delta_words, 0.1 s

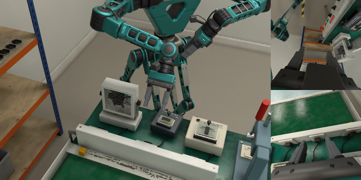R 75 774 786, -26 70 -67, -94 -1 35, 54. L 228 747 1101, -59 80 5, -23 -12 -97, 65. Camera 1741, 0 66 75, 100 -1 0

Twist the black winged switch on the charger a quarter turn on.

R right 3 up 34 away 10 tipaway 5 tipright 2 L left 7 down 14 near 9 tipaway 3 ccw 7 tipleft 5 close 4
